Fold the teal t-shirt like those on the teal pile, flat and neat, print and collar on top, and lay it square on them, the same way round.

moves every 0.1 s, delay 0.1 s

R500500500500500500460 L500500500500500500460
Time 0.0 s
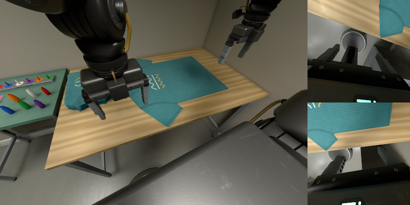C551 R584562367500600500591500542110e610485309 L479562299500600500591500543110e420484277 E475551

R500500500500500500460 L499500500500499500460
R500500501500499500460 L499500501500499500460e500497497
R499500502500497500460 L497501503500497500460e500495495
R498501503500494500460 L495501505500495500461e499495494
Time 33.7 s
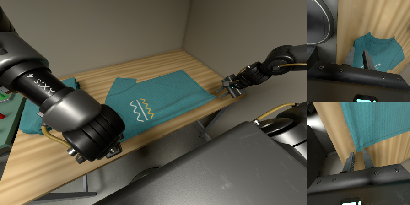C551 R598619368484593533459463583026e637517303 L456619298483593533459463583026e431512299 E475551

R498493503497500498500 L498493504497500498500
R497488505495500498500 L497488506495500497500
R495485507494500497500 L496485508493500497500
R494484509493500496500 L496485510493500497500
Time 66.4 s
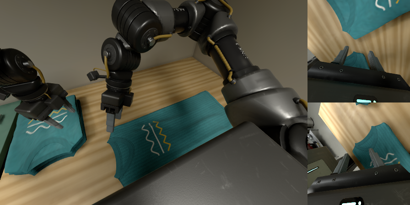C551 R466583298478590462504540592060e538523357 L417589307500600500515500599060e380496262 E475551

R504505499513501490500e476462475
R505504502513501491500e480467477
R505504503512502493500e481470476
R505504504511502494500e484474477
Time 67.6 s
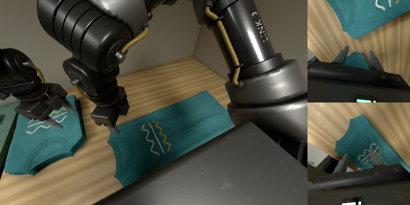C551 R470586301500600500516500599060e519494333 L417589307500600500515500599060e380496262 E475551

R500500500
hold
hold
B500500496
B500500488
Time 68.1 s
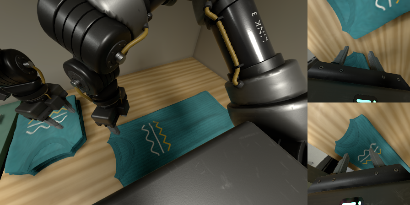C551 R470586301500600500516500599060e519494333 L417589307500600500515500599060e379496262 E475551

B500500477
B500500467
R502500501 L502500501 B500500458
B500500449
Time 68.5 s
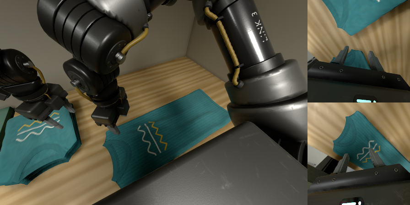C551 R470586301500600500516500599060e519494333 L417589307500600500515500599060e380496263 E475551

L501500501 B500500441
B500500435
B500500428
L501499500500501500500 B500500424
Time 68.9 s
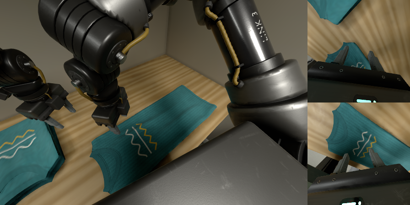C551 R470587301500600500516500599060e516494334 L417589307500600500515500599060e379496260 E475551

B500500420
B500500417
R501500500 B500500416
B500500418
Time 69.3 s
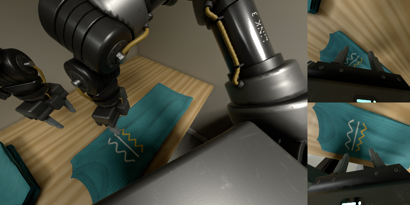C551 R470587301500600500516500599060e519494333 L417589307500600500516500599060e380496263 E475551

L500500500 B500500418
B500500421
B500500426
B500500432
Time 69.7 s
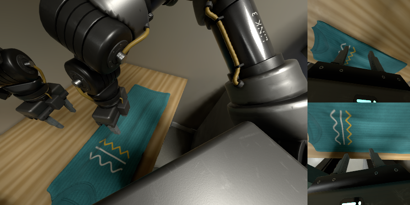C551 R470587301500600500516500599060e516494334 L417589307500600500516500599060e379496259 E475551

B500500440
B500500446
B500500454
L499500499 B500500463
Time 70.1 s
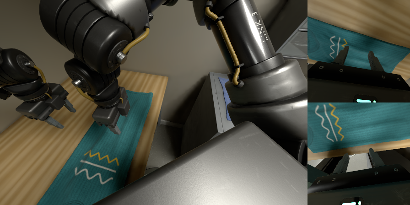C551 R470587301500600500516500599060e517494334 L417589307500600500516500599060e379496261 E475551

R499499499 B500500474
B500500484
L499500498500499500500
hold
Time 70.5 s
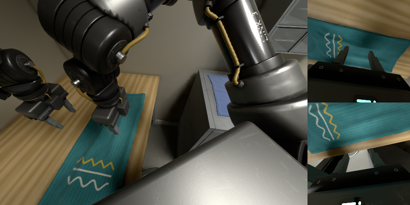C551 R470586301500600500516500599060e518494333 L417589307500600500516500599060e379496262 E475551

hold
hold
hold
E510501
E535503
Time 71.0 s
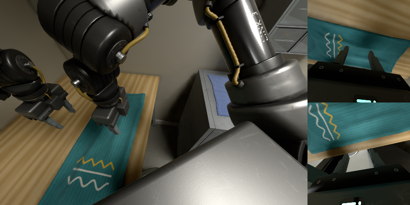C551 R470586301500600500516500599060e519494333 L417589307500600500515500599060e379496263 E475551

E568506
E598509
E615511
E614511
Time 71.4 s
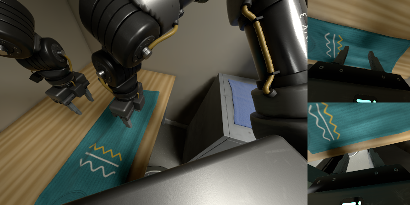C552 R485586306500600500537500593060e539493327 L434589323500600500537500593060e388496288 E488552

E594509
E560506
hold
hold
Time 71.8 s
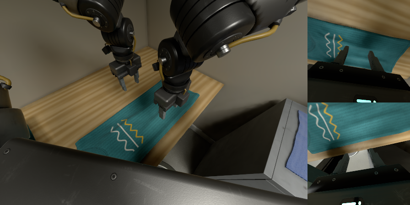C554 R515586306500600500572500569060e573493303 L476588343500600500572500570060e419495330 E512554

hold
hold
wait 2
R500503500 L500503500
R499508500 L500508500
